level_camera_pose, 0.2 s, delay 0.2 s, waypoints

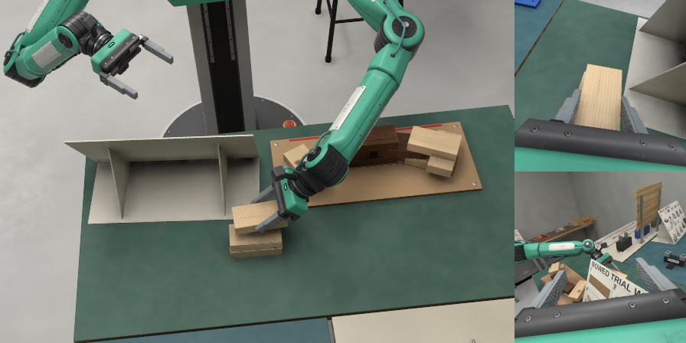R -292 1147 1167, 81 14 -57, -58 4 -81, 110. L -69 1415 978, -73 67 -12, -16 1 99, 59. Base. Camera 1516, -4 79 61, 100 5 0
R427787542581514443442504419110 L483854495427567488484501599059 B500500500

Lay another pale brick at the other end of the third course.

R428787542581514443442503419110 L490849504427567483478501597047
